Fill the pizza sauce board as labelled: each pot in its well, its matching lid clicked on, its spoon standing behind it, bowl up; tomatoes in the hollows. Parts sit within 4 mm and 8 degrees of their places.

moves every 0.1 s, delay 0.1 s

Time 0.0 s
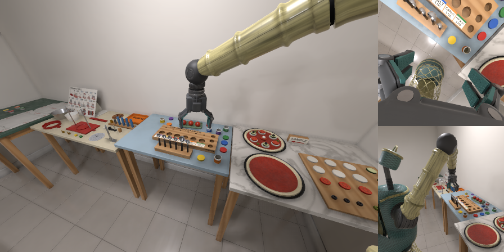C532 R509577374500600500600500502112e590471299 E499533

hold
B500500502
B500500507
B500500515
B500500523
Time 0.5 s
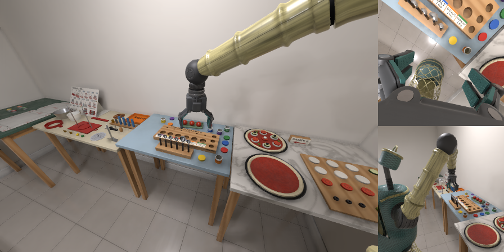C532 R509577374500600500600500502112e591471299 E499533

R498500500 B500500530
B500500537
B500500544
R499500500 B500500550
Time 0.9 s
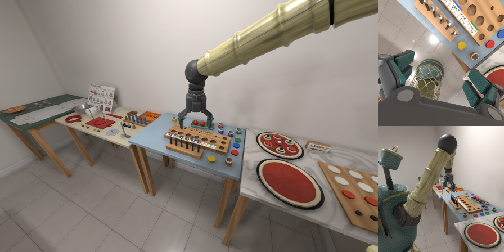C532 R509577374500600500600500502112e591471298 E499533

B500500556
B500500561
B500500566
R499500500 B500500571
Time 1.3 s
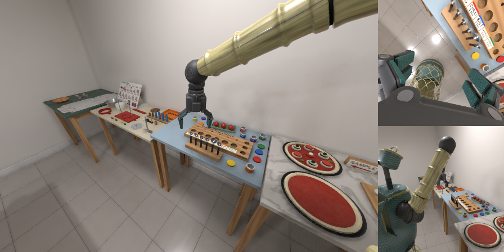C532 R509577374500600500600500502112e592471297 E499533

B500500575
B500500578
R499499500 B500500581
B500500583
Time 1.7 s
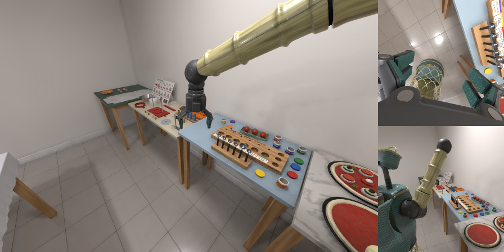C532 R509577374500600500600500502112e592471297 E499533

B500500584
R499500499 B500500584
B500500584
B500500584
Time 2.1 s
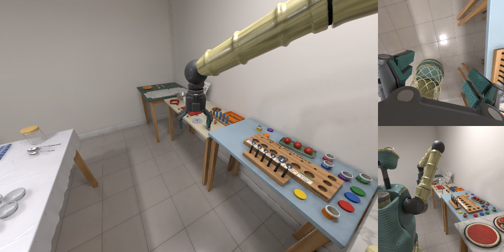C532 R509577374500600500600500502112e592471297 E499533

B500500583
B500500580
B500500577
B500500573
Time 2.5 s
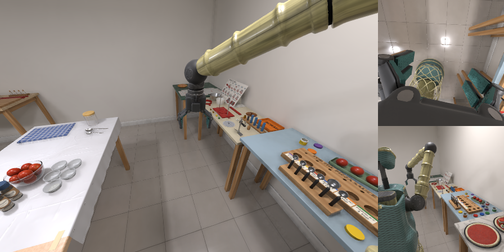C532 R509577374500600500600500502112e592471297 E499533

B500500569
B500500565
R501500500 B500500560
B500500555
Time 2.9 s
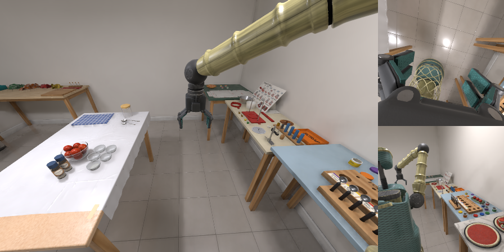C532 R509577374500600500600500502112e591471298 E499533

B500500549
B500500542
B500500535
B500500528
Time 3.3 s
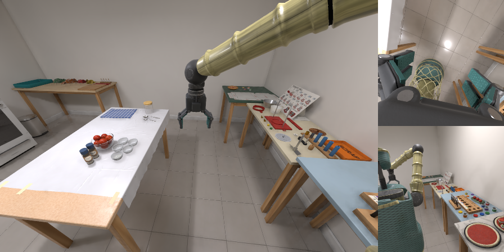C532 R509577374500600500600500502112e591471298 E499533

R501499499 B500500520
B500500513
R502500500
R501500500 B502500497
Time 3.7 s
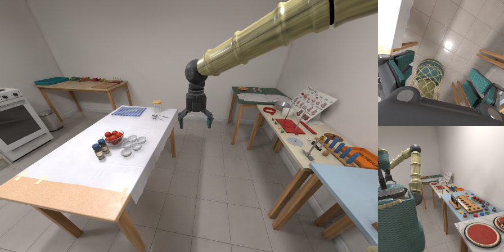C532 R509577374500600500600500502112e590471299 E499533

B504500488
B507500479
R501500500 B511500471
B515500462
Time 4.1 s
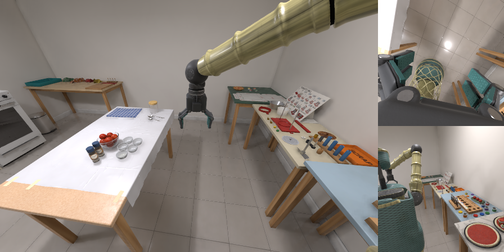C532 R509577374500600500600500502112e589471300 E499533

B517499454
B520499447
R501499499 B523499442
B525499436
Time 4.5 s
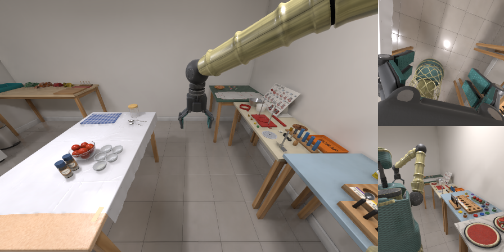C532 R510577374500600500600500502112e588471300 E499533

B527498429
R501500499 B529498424
B530498423
B530498421
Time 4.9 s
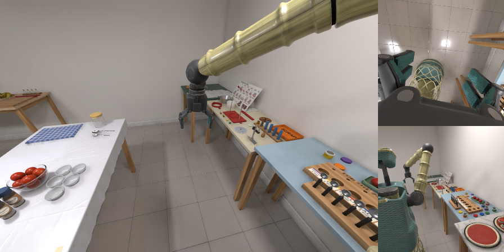C532 R510577374500600500600500501112e588471300 E499533

B531497418
B532497417
B532497419
B531497421
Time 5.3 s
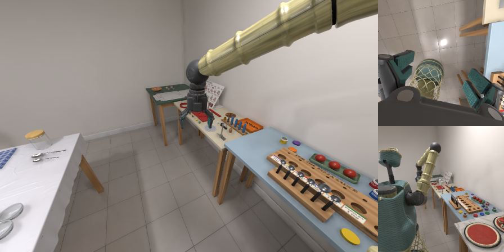C532 R510577374500600500600500501112e588471300 E499533

B530497423
B529498426
B527498430
B525498434
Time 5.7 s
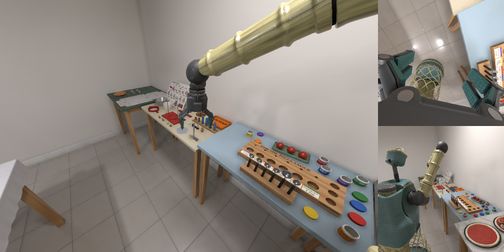C532 R510577374500600500600500502112e588471300 E499533

B523498440
B521498447
R499500500 B518499454
B515499462
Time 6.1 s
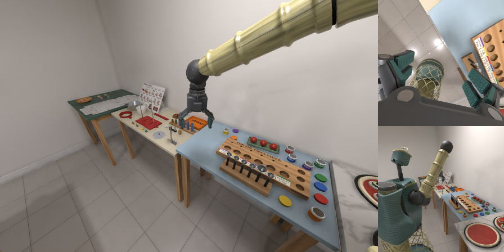C532 R510577374500600500600500502112e589471300 E499533

B512499469
R499499499 B509499476
R498499500 B505499485
hold
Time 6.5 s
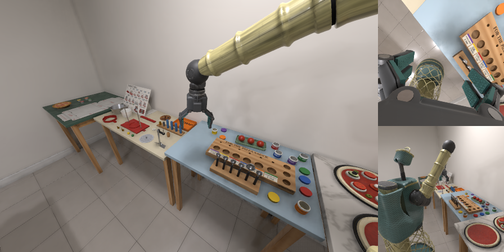C532 R510577374500600500600500502112e590471299 E499533

R498500499
hold
hold
hold
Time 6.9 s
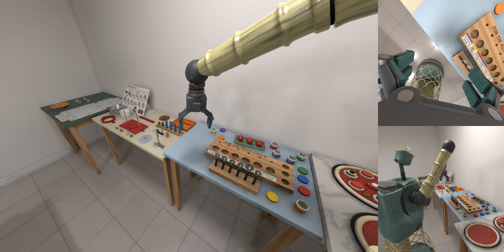C532 R509577374500600500600500502112e590471299 E499533

hold
B500500500
E490504
E465513
E436524
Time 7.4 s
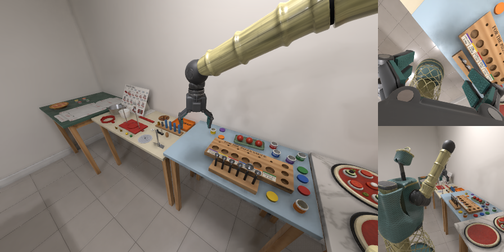C532 R508577374500600500600500502112e590471300 E499533

E417531
E420530
E444521
hold
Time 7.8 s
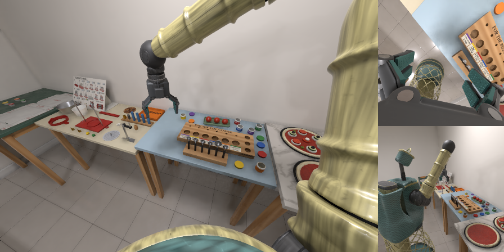C539 R466575371500600500595500531112e565469323 E482539

hold
hold
hold
hold
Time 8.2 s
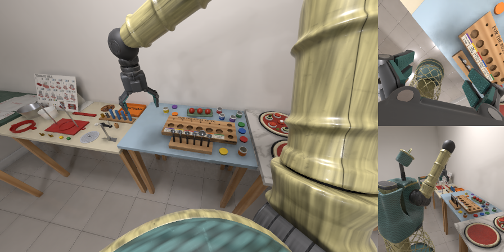C541 R451574367500600500591500541112e555468330 E476541

hold
R506498503500498500460
R515497507500497500460
R528503514500495500460
R537510519500492500461e534511511
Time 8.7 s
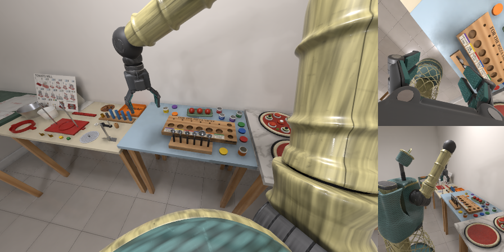C541 R456573369500600500590500544084e558468330 E476541

R542516521500491500500e539515514
R544518523500491500500e539516512
R545518522500491500500e538517510
R544518522500490499500e538518509
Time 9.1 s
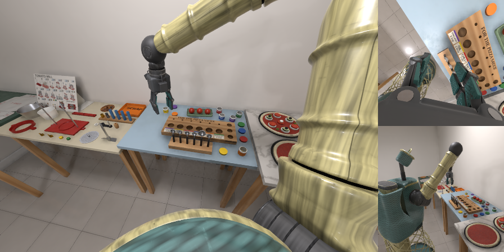C541 R474580378500600500583501555058e574474335 E476541

R545518522501490499500e538519508
R545518522501491500500e538520506
R545517522500491500500e537520505
R544517522500491499500e535522504
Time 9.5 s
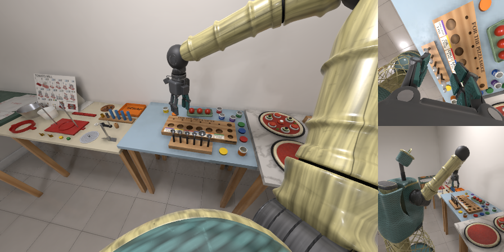C541 R494588388499600500575501567058e591483338 E476541

R544518523501491499500e534523503
R544519523501491499500e534523502
R544517522500490499500e533523501
R544518522500490499500e532524500
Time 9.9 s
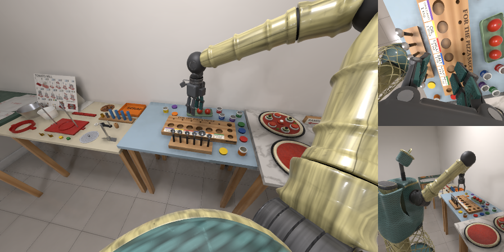C541 R513596398500600500564500577058e607493340 E476541

R544518523500491500500e532524499
R544517522501491500500e531525498
R545517522501491499500e529525497
R545517522501491499500e526525497
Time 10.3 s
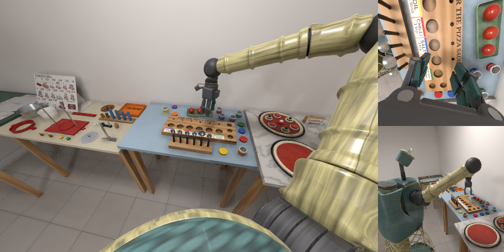C541 R532604407499600500553501585058e621504340 E476541

R544518522500491499500e524524497
R544518523500491499500e522524497
R544518523500491499500e521525497
R544517522501491500500
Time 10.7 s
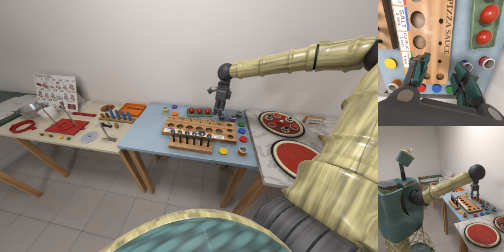C541 R552612417500600499540501591058e633515338 E476541

R544517522501490500500
R544517522501490499500e516522497
R543518522500491499500e514522498
R539519520500492499500e511520499
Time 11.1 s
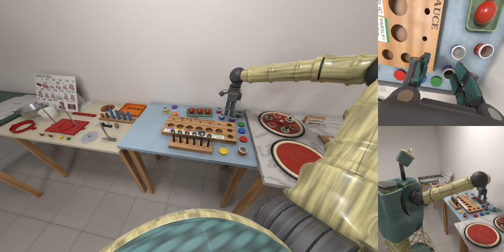C541 R571620427499600500527501596058e641526336 E476541

R528517514501494499500
R516514508501496499500
R506507503
R500501500500499499500
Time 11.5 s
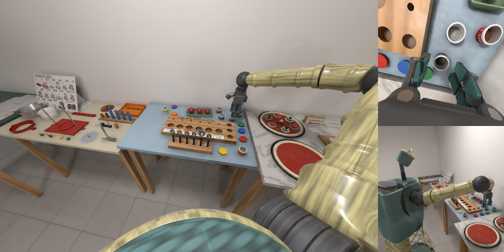C541 R581627432500600499519501598058e644533336 E476541

hold
hold
R498499499501500500500
hold
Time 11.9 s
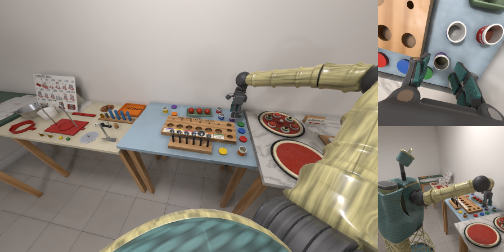C541 R581627432500600500518500598058e643532336 E476541

R499504500
R499512501
R499519501
R498521499
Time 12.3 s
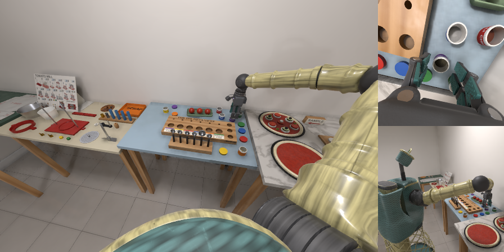C541 R581630433500600500518500598058e644533337 E476541

R498515499
R499507499
R499501499e504506499
Re504505498
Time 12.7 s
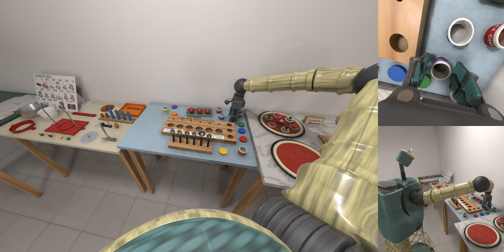C541 R581636433500600500518500598058e642534339 E476541

hold
R500500500500500500478
R499499500
hold
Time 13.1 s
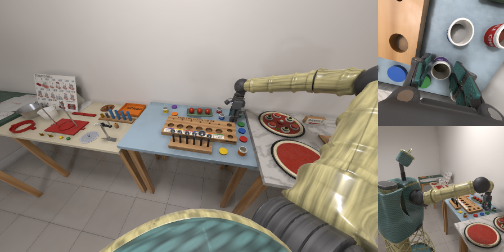C541 R581636433500600500518500598044e643536339 E476541

hold
hold
R499499499500500500496
R499499499
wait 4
R499498499
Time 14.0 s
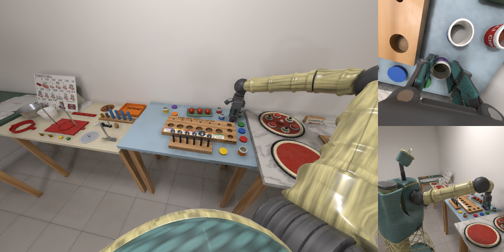C541 R581636433500600500518500598039e643536339 E476541

hold
hold
hold
R498489499
R495478499
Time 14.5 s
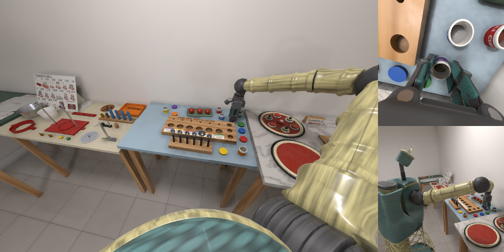C541 R581636433500600500518500598039e643535339 E476541

R486468497
R474465495
R461469492500500500500e486481505
R452477490e481481509
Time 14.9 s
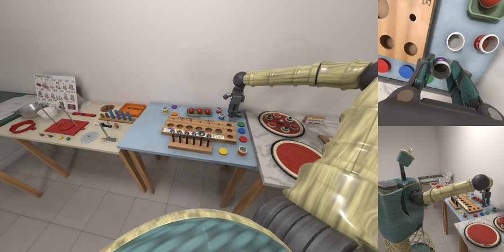C541 R575624431500600500518500598039e640529338 E476541

R449486490e476481513
R448492490e473482515
R449497490e472485516
R450500490e471486516
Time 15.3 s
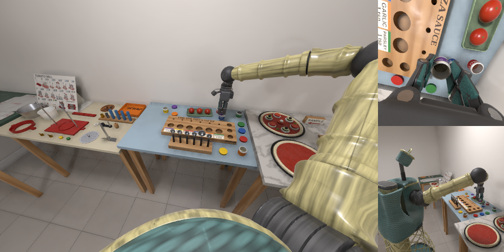C541 R554617427500600500518500598039e631520343 E476541

R449502490e469487517
R448502490e467488517
R448502489e465488516
R448503489e463489516
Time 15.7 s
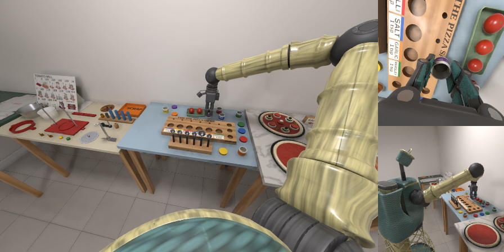C541 R532618423500600500518500598039e616514351 E476541

R448503490e462490516
R448503490e461491515
R448503490e460493514
R448503490e460494513
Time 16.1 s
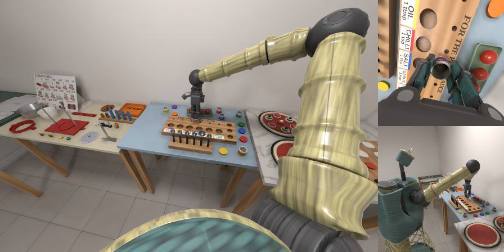C541 R510620419500600500518500598039e599509358 E476541

R448503490e459495512
R448503490e458496511
R450504490e459498510
R454505491e462499509
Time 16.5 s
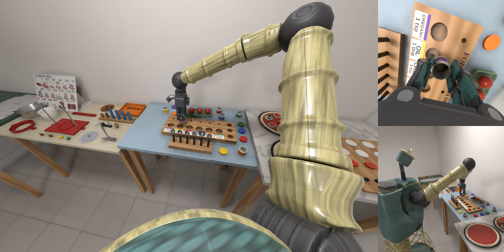C541 R490621415500600500518500598039e581507363 E476541

R466508493e471502507
R479509496
R491506498
hold
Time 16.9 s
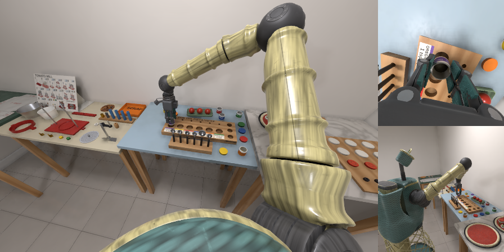C541 R473624411500600500518500598039e567507366 E476541

hold
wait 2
R500500500
R500500500
R501501501
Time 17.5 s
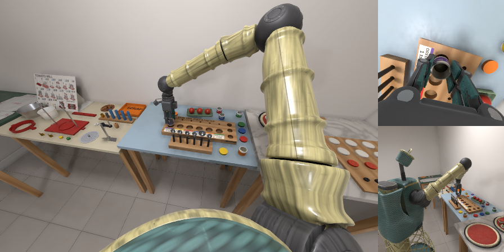C541 R472625411500600500518500598039e567507367 E476541

hold
R500500500
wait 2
R499502499
R498506500
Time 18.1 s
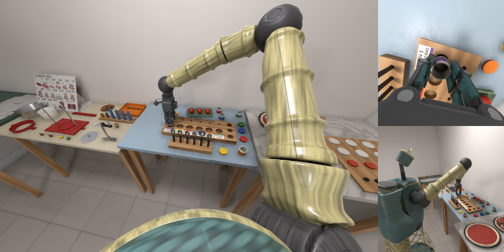C541 R472625411500600500518500598039e567508367 E476541

R498509500
R499509500
R500510499
R500511499
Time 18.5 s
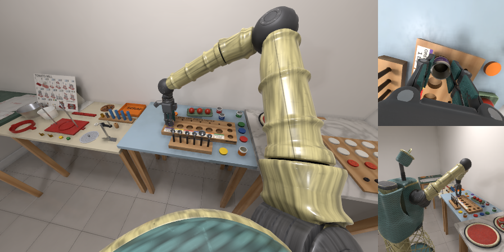C541 R472629411500600500518500598039e565509368 E476541

R500510500
R499506500
hold
R500500499
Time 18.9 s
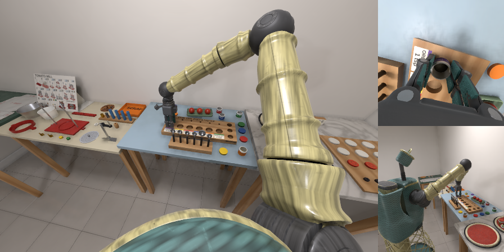C541 R472633411500600500518500598039e564510369 E476541

hold
hold
R499499500500500500519
R499497500
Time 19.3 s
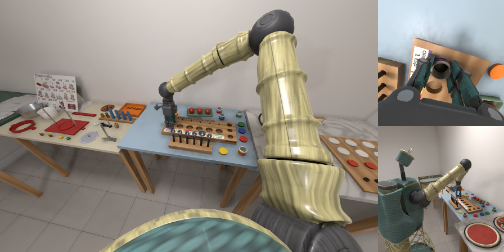C541 R472633411500600500518500598039e564510369 E476541

R500492500e505499499
R500486500
R499480505
R496477512
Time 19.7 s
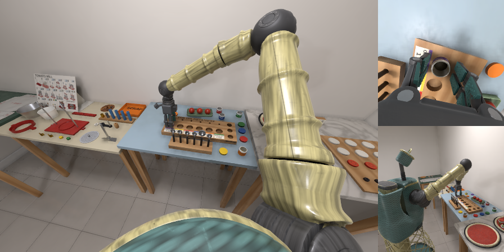C541 R472630411500600500518500598058e565510368 E476541

R490482527
R486490540e484514510
R484499548e479522514
R484503551e475524515
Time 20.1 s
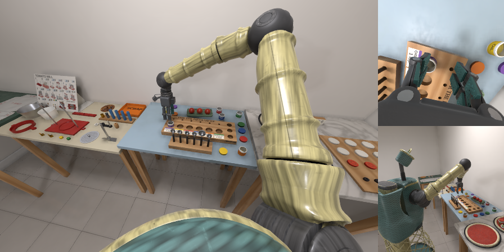C541 R468622422500600500518500598058e562511370 E476541

R483503551501500500500e471525514
R483503551e469526513
R484505549e468528512
R485506546e468529511
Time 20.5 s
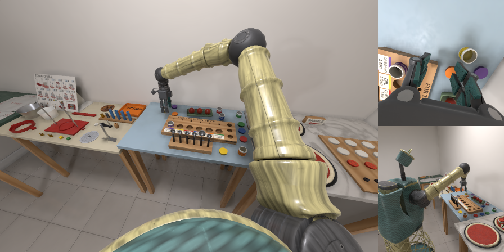C541 R461623444500600499518501598058e550522376 E476541

R488509535e474526508
R492510522
R497506510
hold
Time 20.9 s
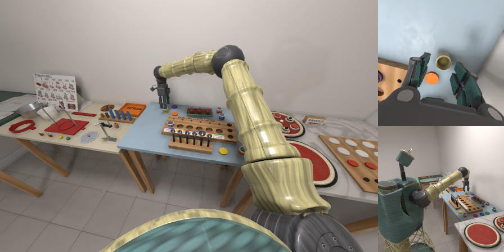C541 R456627459500600499518501598058e538533379 E476541

hold
hold
hold
hold
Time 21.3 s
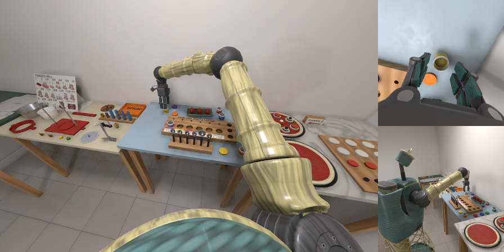C541 R455627460500600500518500598058e538534379 E476541

R499508500
R499517500
R499521500
R500518500
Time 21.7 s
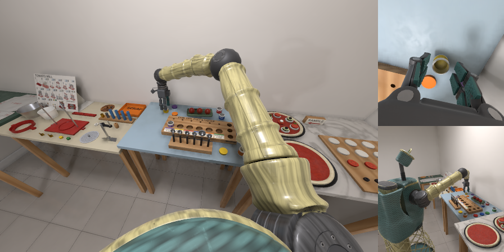C541 R455632460500600500518500598058e537535380 E476541

R500511499
R500504499
hold
hold
R500499500500501500478
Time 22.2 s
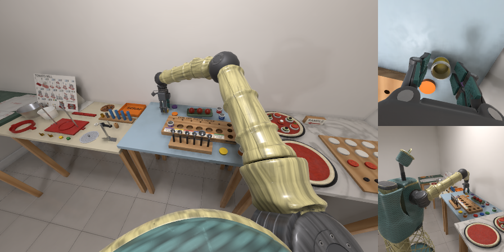C541 R455636460500600500518500598058e536538381 E476541

R500500500
hold
hold
hold
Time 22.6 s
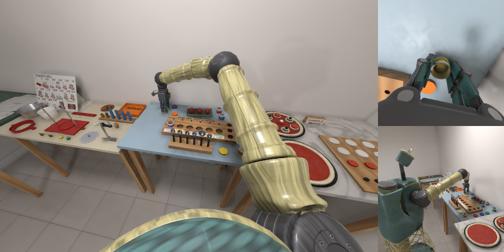C541 R455636460500600500519500598039e536538381 E476541

hold
R500500500500500500496
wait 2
R501491498
R503482494
R509477482e520479495
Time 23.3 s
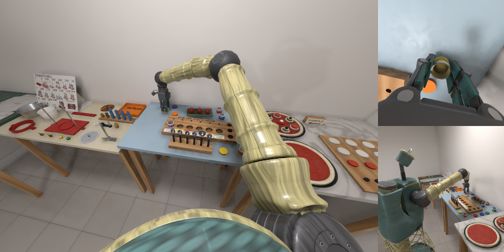C541 R456634460500600500519500598039e537537380 E476541

R517478471e531473493
R522481464e537469490
R524485460e537470488
R525488457e536472487
